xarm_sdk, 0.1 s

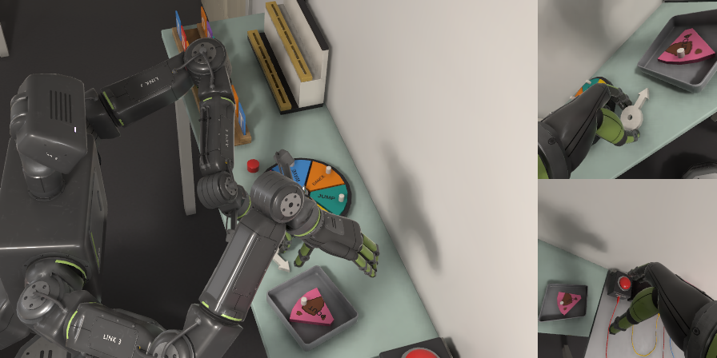R 534 -218 322, 0 0 -100, 100 0 0, 96, tips 15 -12 123, 21 106 124, 4 106 125, -13 107 122, -28 104 102. L 445 36 15, 0 0 -100, -100 -10 0, 49, tips 15 -14 125, 24 -78 126, 7 -78 125, -10 -40 66, -21 -39 60. Camera 340 -1017 1478, 6 65 -76, 100 -7 2
right.set_servo_cartesian([533.8, -217.9, 321.8, -179.9, 0.0, 90.0])
right.set_gripper_position(850)
right.move_thumb(15.0, -12.0, 123.1)
right.move_index(21.1, 105.6, 124.2)
right.move_middle(3.9, 106.2, 125.3)
right.move_ring(-12.6, 106.7, 121.6)
right.move_little(-28.2, 104.3, 102.2)
left.set_servo_cartesian([444.7, 36.1, 14.7, 179.8, 0.0, -84.5])
left.set_gripper_position(436)
left.move_thumb(14.9, -14.1, 124.6)
left.move_index(23.8, -78.2, 125.6)
left.move_middle(6.6, -78.3, 125.1)
left.move_ring(-9.8, -40.2, 66.1)
left.move_little(-21.4, -39.0, 59.5)

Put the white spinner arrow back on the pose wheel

right.set_servo_cartesian([533.9, -217.8, 321.8, -179.9, 0.1, 90.0])
left.set_servo_cartesian([443.5, 36.3, 22.6, 179.4, 0.2, -84.6])
left.set_gripper_position(423)
left.move_thumb(14.9, -13.9, 124.6)
left.move_index(23.8, -73.4, 125.5)
left.move_middle(6.6, -78.8, 125.2)
left.move_ring(-9.9, -39.9, 66.4)
left.move_little(-21.7, -39.4, 59.3)
